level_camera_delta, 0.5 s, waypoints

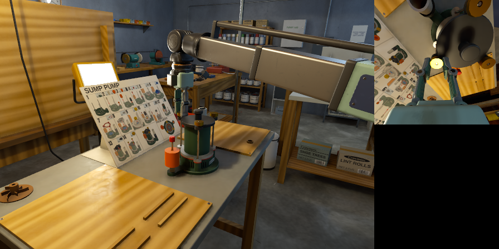R -17 226 813, 0 100 0, 54 0 -84, 26. Base. Camera 406, 1 32 95, 100 -2 0

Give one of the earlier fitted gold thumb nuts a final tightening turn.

R500500500500514500474 B500500500
